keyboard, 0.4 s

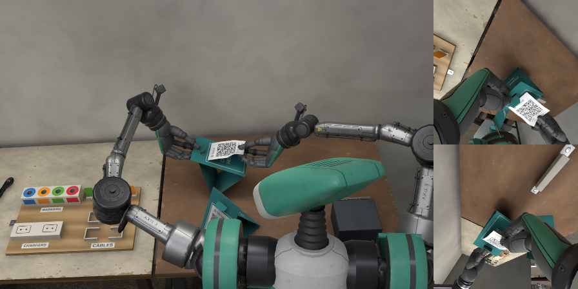R 8 1075 1099, -97 11 20, 11 99 -2, 0, tips 15 43 124, 20 53 126, 4 53 124, -12 48 122, -27 50 109. L -136 1086 1121, 89 36 -27, 34 -93 -13, 0, tips 15 -39 124, 21 -51 126, 4 -50 123, -12 -48 122, -28 -48 109. Base. Camera 1247, -5 69 72, 100 7 0

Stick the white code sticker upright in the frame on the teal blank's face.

R> a1 f18 s1 k1 l10
